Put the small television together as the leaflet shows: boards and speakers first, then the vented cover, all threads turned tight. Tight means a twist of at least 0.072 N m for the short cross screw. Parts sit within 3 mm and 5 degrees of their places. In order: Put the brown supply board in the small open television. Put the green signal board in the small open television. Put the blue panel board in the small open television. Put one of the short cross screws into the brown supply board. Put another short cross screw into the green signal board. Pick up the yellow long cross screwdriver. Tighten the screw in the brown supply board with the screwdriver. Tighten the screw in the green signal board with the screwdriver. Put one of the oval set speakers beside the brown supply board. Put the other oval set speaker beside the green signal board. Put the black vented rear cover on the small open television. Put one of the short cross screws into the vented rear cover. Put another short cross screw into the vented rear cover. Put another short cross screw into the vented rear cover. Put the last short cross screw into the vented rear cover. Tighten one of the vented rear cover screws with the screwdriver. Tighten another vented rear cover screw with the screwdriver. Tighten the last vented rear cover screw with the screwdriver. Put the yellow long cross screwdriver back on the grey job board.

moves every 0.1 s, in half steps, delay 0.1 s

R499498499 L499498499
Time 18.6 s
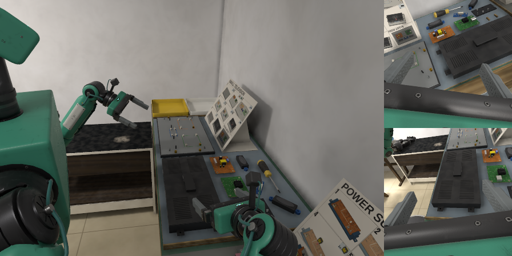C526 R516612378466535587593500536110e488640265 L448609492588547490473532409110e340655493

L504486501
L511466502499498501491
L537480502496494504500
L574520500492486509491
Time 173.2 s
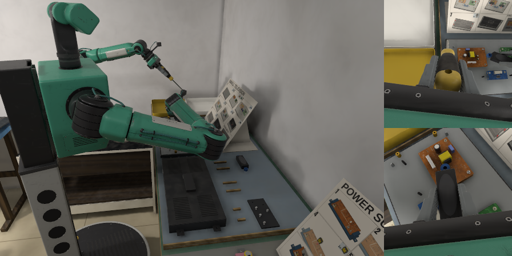C526 R486647573514571569598499482033e516613448 L462599625571571499498501400033e334582635

R416500602500454500500
R431514583500462500500
R451530558501472501500
R474538528501484501500
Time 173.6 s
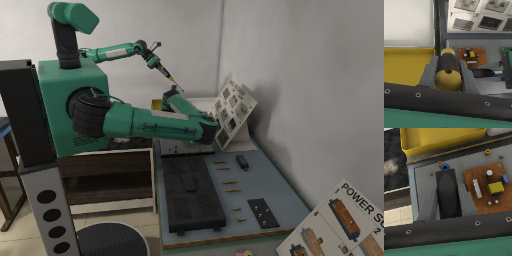C526 R470649593492571570599500512033e511610468 L462599625571571499498501400033e334582635

R493536507
R503522497
R501508496
hold
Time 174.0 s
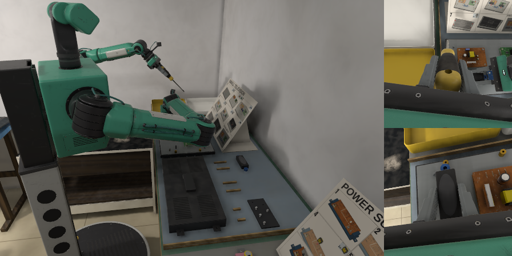C526 R468655596488571570599500517033e508614471 L462599625571571499498501400033e334582635

hold
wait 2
R501498496
hold
hold
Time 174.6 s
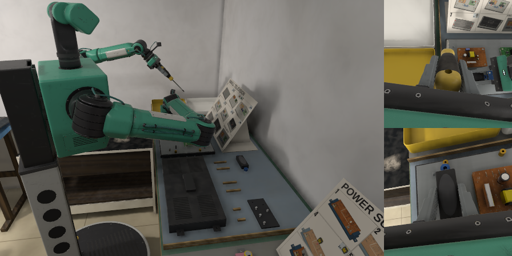C526 R468655596488571570599500517033e508614471 L462599625571571499498501400033e334582635

R498496496
hold
R500498497
R503502494
R504504493
R505506491
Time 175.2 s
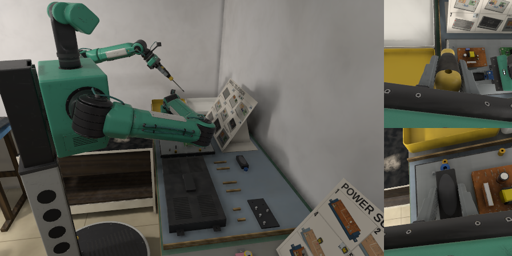C526 R468656595488571570599500517033e508614471 L462599625571571499498501400033e334582635

R505506491
R503508494
R500508497
R499508499
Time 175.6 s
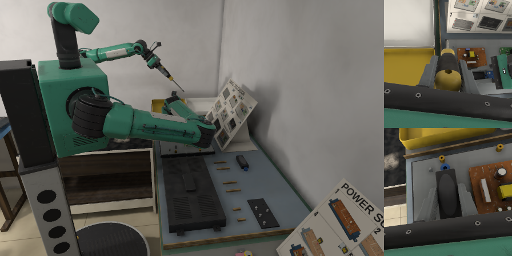C526 R470658594488571570599500517033e509615469 L462599625571571499498501400033e334582635

R498508496
R498510496
R500510497
R500510497
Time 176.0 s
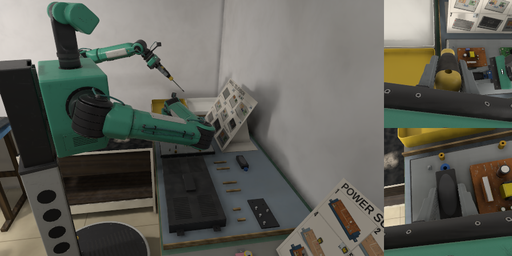C526 R469660594488571570599500517033e508616469 L462599625571571499498501400033e334582635

R500508497
R500508497
R500508497
R500506497
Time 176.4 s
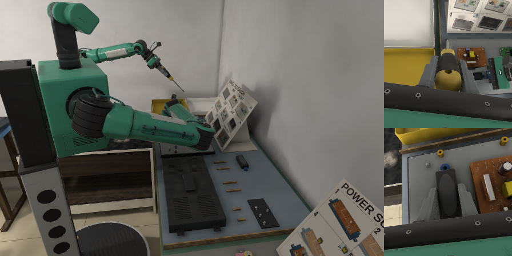C526 R470662594488571570599500517033e508617469 L462599625571571499498501400033e334582635

hold
R500504497501500499500
hold
hold
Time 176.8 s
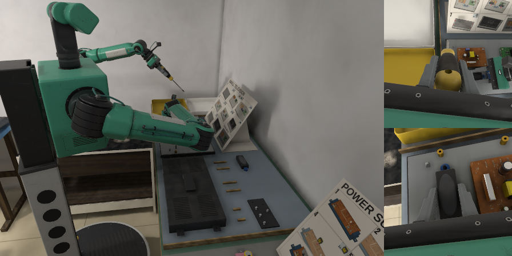C526 R470663594488571570599500517033e507618469 L462599625571571499498501400033e334582635

R500502497
R500500497500500500510
R500498497500500500509
hold
hold
